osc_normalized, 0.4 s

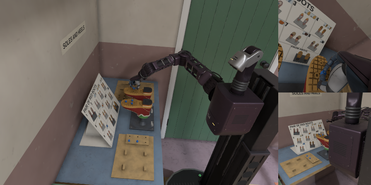R 490 -405 961, 0 0 -100, 79 -61 0, 3, tips 15 27 91, 16 48 92, 5 37 54, -8 36 48, -18 35 44. Base. Camera 585 691 1676, -10 -82 -56, -100 8 6

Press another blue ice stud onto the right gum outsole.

[0.011, 0.005, -0.057, -0.041, -0.040, 0.000, 1.00, 0.000, 0.000, 0.000, 0.000, 0.000, 0.000, 0.000, 0.000, 0.000, 0.000, 0.000, 0.000, 0.000, 0.000, 0.000, 0.000, 0.000, 0.000]
